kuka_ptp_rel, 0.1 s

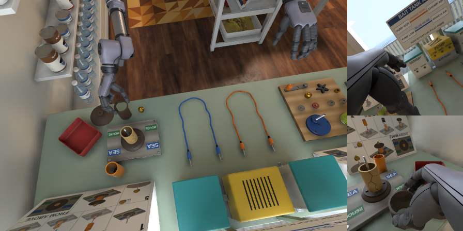R joints -25 11 97 -22 -26 93, 386 -351 84, 49 34 -80, 58 -82 1, 52, tips 15 13 125, 23 80 126, 5 79 126, -12 43 56, -28 40 51. L joints -25 4 137 5 -52 5, 395 265 267, 38 -9 -92, -92 -2 -38, 96, tips 15 12 123, 26 -105 124, 5 -106 125, -16 -106 122, -40 -102 103. Torso joints 761. Base. Camera 779 -176 740, -42 5 -91, 19 98 -4

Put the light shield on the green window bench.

R: PTP_REL {A1 0.01, A2 -0.02, A3 -0.14, A4 -0.14, A5 0.12, A6 0.13}
R: GRIP(36.9)
R: SET_thumb({thumb_x -1.0, thumb_y -9.0, thumb_z 1.0})
R: SET_index({index_x 0.0, index_y 4.0, index_z 0.0})
R: SET_middle({middle_x 0.0, middle_y 5.0, middle_z 1.0})
